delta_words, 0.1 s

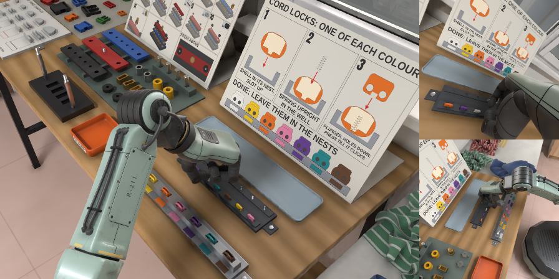R -1 678 584, -1 100 -1, 95 1 32, 0, tips 22 43 129, 24 70 131, 8 52 90, -13 49 79. Base. Camera 713, -1 70 72, 100 1 0

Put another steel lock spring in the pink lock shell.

R right 32 down 5 away 12 cw 5 tipright 1 open 1t500500500i500500500m500500500r500500500 B500500500
